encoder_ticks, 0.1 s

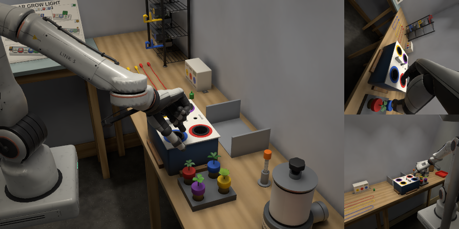R joints 29 -11 130 -106 -66 52, 512 -67 156, 51 -12 -85, 26 97 1, 44, tips 21 22 177, 21 112 178, 8 62 105, -14 57 94, -31 56 84. Torso joints 470. Base. Camera 303 -970 800, 17 83 -52, 97 -22 -3
2379,1926,3527,847,1293,2643,44,21,22,177,21,112,178,8,62,105,-14,57,94,-31,56,84,470,0,0,2048

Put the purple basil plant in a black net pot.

2403,1920,3529,828,1358,2679,44,21,22,177,21,112,178,8,62,105,-14,57,94,-30,56,84,470,0,0,2048
